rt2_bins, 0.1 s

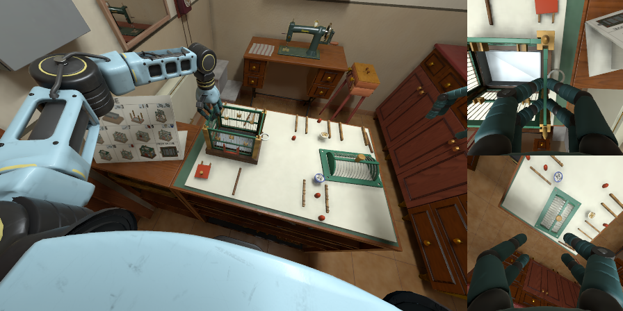R 524 -441 358, -1 0 -100, 82 58 0, 54, tips 18 -35 131, 19 35 131, -19 34 131, -19 -34 131. L 573 227 183, -1 -1 -100, -1 100 -1, 0, tips 19 7 129, 19 -7 130, -19 -7 130, -19 7 130. Base. Head 14 57. Camera 121 15 638, 52 13 -84, 25 -97 0

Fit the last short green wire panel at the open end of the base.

0 128 128 128 128 128 128 131 128 128 128 128 128 128 128 128 128 128 128 128 128 128 129 128 128 128 255 128 136 132 128 114 138 128 114 138 128 142 138 128 128 128 128 128
